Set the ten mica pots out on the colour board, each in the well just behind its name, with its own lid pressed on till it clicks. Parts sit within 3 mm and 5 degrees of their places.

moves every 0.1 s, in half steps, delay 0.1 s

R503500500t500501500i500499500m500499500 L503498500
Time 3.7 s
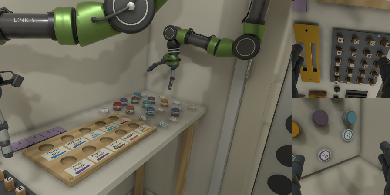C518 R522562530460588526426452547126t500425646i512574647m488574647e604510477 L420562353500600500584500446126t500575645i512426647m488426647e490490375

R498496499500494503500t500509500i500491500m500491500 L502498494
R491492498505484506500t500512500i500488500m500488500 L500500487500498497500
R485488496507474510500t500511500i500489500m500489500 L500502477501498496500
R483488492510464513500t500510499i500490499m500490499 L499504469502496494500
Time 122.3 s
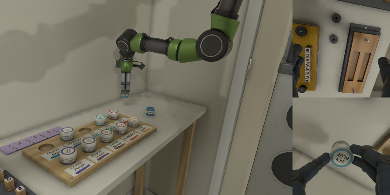C518 R480570493501600499512499401033t500474644i512523646m488524646e557509433 L384564289510599503587493451126t500575645i512426647m488426647e442479316

R451500370
R453500371
R453498371
R453498371
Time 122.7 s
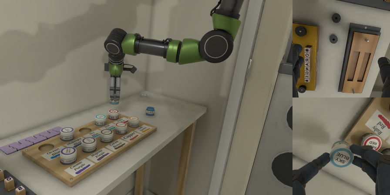C518 R471571470501600499512499401033t500474644i512523646m488524646e556509429 L384564289510599503587493451126t500575645i512426647m488426647e442479316

R453498371t500519494i500484495m500483495
R453500371499498502500
R453500371
R453502371
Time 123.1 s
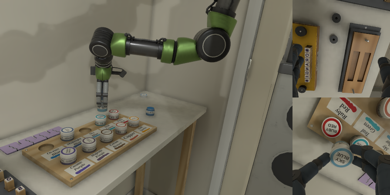C518 R463571447500600499512499401033t500474644i512523646m488524646e550508426 L384564289510599503587493451126t500575645i512426647m488426647e442479316

R455508378
R467524412
R482538451
R498532483
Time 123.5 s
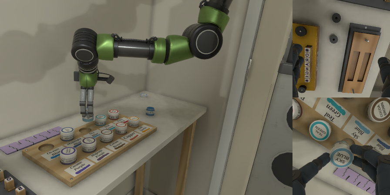C518 R455572425500600499513499401033t500474644i512523646m488524646e541506421 L384564289510599503587493451126t500575645i512426647m488426647e442479316

hold
hold
hold
R502498501
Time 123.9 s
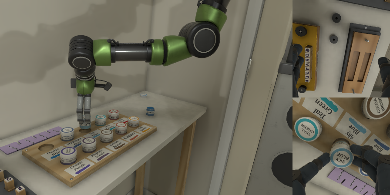C518 R453577421500600499513499401033t500474644i512523646m488524646e540505420 L384564289510599503587493451126t500575645i512426647m488426647e443479316

R500500500
R500510500499500502500
R502520501
R502528501
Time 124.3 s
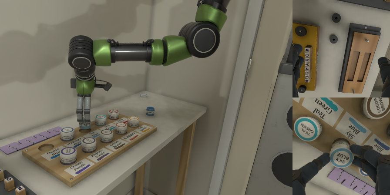C518 R453577421500600498513498401033t500474644i512523646m488524646e539505420 L384564289510599503587493451126t500575645i512426647m488426647e442479316

R502530501
R503522500
hold
hold
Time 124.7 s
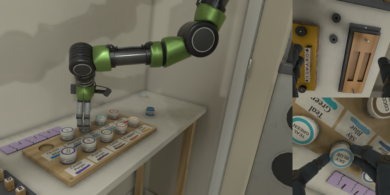C518 R453582421500600498513498401033t500474644i512523646m488524646e538504420 L384564289510599503587493451126t500575645i512426647m488426647e442479316

hold
Rt500510497i500492498m500491498
R504500501498500499500t500500501i500499500m500499500
R504498501t500498500i500501500m500501500
R503492502t500498500i500503500m500503500
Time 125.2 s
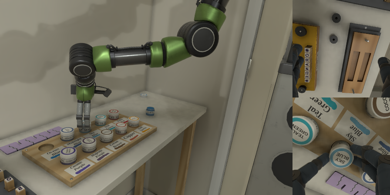C518 R453582421499600498513498401034t500473644i512523646m488524647e538505420 L384564289510599503587493451126t500575645i512426647m488426647e442479316

R505472504t500497500i500504500m500504500
R507450510t500497500
R521442541
R534450577t500499500i500504500m500503500
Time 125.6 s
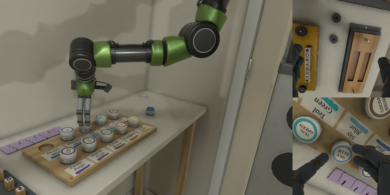C518 R453578422500600497513497401041t500469644i512527646m488528647e540505421 L384564289510599503587493451126t500575645i512426647m488426647e442479316

R549470608t500500501i500504500
R552486620t500500501
R554496624t500499501
R555498623m500501500
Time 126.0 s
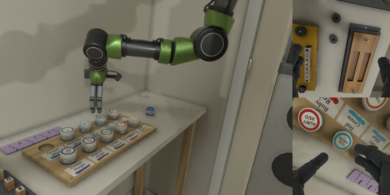C518 R460572437500600497513497401045t500468645i512531647m488531647e548508425 L384564289510599503587493451126t500575645i512426647m488426647e442479316

R555498623
R555500623
R555500623
R555500623
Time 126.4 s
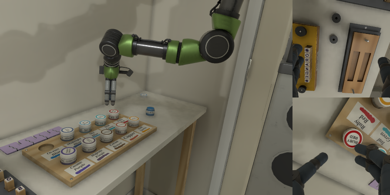C518 R469572461500600497513497401047t500468646i512531647m488531647e556509428 L384564289510599503587493451126t500575645i512426647m488426647e442479316

R554498624
R554498624
R555500623503500500500
R555500623
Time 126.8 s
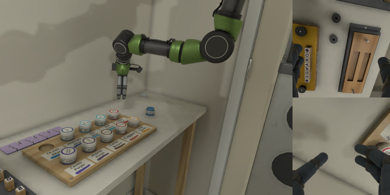C518 R478572483500600496513496401047t500468646i512531647m488531647e559509431 L384564289510599503587493451126t500575645i512426647m488426647e442479316

R555500623
R554498624
R554498624
R554498624
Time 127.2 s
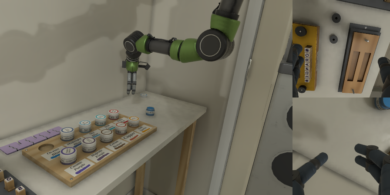C518 R486572501500600497513497401047t500468646i512531647m488531647e558509435 L384564289510599503587493451126t500575645i512426647m488426647e442479316

R555498623
R555498623
R555500623
R553502619503502500500
